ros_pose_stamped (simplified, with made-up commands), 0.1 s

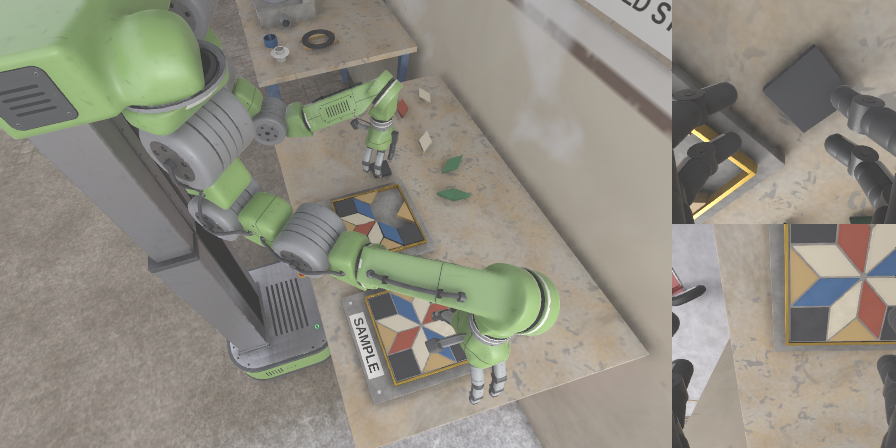R 401 -517 191, 0 0 -100, 0 100 0, 126, tips 18 -74 147, 18 74 147, -18 74 147, -18 -74 147. L 466 74 58, 0 0 -100, 71 70 0, 58, tips 18 37 147, 18 -37 146, -18 -37 146, -18 37 146. Base. Camera 176 -620 867, 11 54 -83, 96 -29 -6
right_pose: {position: {x: 0.4011, y: -0.5168, z: 0.1913}, orientation: {x: 0.000, y: -1.000, z: -0.002, w: 0.002}}
right_gripper: {position: 0.1261}
right_thumb: {thumb_x: 0.0184, thumb_y: -0.0739, thumb_z: 0.1467}
right_index: {index_x: 0.0184, index_y: 0.0737, index_z: 0.1467}
right_middle: {middle_x: -0.0184, middle_y: 0.0737, middle_z: 0.1467}
right_ring: {ring_x: -0.0184, ring_y: -0.0737, ring_z: 0.1467}
left_pose: {position: {x: 0.4664, y: 0.0743, z: 0.0585}, orientation: {x: 0.385, y: 0.923, z: -0.001, w: 0.000}}
left_gripper: {position: 0.0582}
left_thumb: {thumb_x: 0.0181, thumb_y: 0.0369, thumb_z: 0.1467}
left_index: {index_x: 0.0184, index_y: -0.0373, index_z: 0.1463}
left_middle: {middle_x: -0.0184, middle_y: -0.0372, middle_z: 0.1464}
left_ring: {ring_x: -0.0184, ring_y: 0.0372, ring_z: 0.1463}
base: {forward: 0.0000, left: 0.0000, turn_left: 0.000}

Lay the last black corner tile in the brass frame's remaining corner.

right_pose: {position: {x: 0.4012, y: -0.5166, z: 0.1914}, orientation: {x: 0.000, y: -1.000, z: -0.002, w: 0.002}}
right_index: {index_x: 0.0184, index_y: 0.0736, index_z: 0.1467}
right_middle: {middle_x: -0.0184, middle_y: 0.0736, middle_z: 0.1467}
right_ring: {ring_x: -0.0184, ring_y: -0.0736, ring_z: 0.1467}
left_pose: {position: {x: 0.4778, y: 0.0887, z: 0.0420}, orientation: {x: 0.402, y: 0.915, z: -0.001, w: 0.002}}
left_gripper: {position: 0.0587}
left_thumb: {thumb_x: 0.0181, thumb_y: 0.0371, thumb_z: 0.1467}
left_index: {index_x: 0.0184, index_y: -0.0377, index_z: 0.1463}
left_middle: {middle_x: -0.0184, middle_y: -0.0379, middle_z: 0.1464}
left_ring: {ring_x: -0.0184, ring_y: 0.0375, ring_z: 0.1463}
base: {forward: 0.0002, left: 0.0000, turn_left: 0.000}
